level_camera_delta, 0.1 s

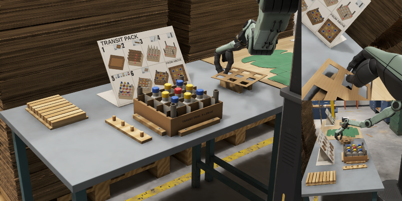R 337 720 2033, -3 100 4, -72 -5 69, 10, tips 19 39 148, 31 68 150, 8 69 150, -13 50 70. Base. Camera 780, -1 39 92, 100 2 0

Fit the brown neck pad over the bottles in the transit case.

R497495497500500500490t503519494i498489496m499491496r500500499 B500500500
